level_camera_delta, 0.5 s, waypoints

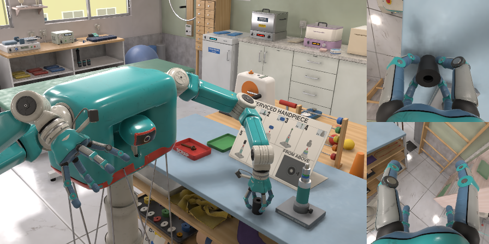R -173 423 684, 71 64 -29, -59 31 -74, 126, tips 0 -73 123, 72 0 123, 0 72 123, -72 0 123. L 281 838 1173, 0 100 -1, -21 1 98, 45, tips 0 29 123, 29 0 123, 0 -29 123, -29 0 123. Base. Camera 869, 0 39 92, 100 0 0

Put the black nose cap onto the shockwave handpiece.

R500501500500500500500m500500500 L500500500501500500478t500493498i491500498m500509498r508500498 B500500500
